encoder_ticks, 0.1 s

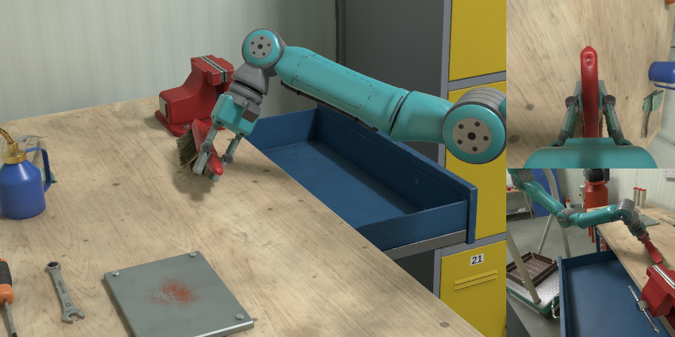R joints 6 55 54 33 -91 -126, 1147 41 196, 31 52 -80, 71 43 56, 20. Camera 521 1280 781, 37 -84 -39, -92 -38 -5
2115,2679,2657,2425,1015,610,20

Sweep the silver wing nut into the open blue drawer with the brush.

2135,2636,2743,2432,966,616,0
